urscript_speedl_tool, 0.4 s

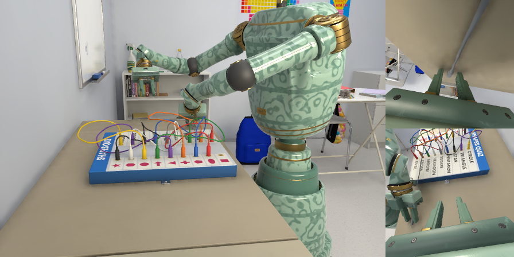R -181 209 1319, 19 71 -68, -96 1 -26, 30. L 2 344 1357, 1 71 71, -100 0 1, 29. Base. Camera 359, 0 26 97, 100 -1 0

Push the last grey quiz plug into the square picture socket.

speedl(in_tool([0.000, 0.000, 0.000, 0.00, 0.00, 0.00]), a=5) # right
rq_move(185) # right
speedl(in_tool([0.000, 0.000, 0.001, 0.01, 0.00, -0.01]), a=5) # left
rq_move(255) # left
set_base([0.000, 0.000, 0.000])
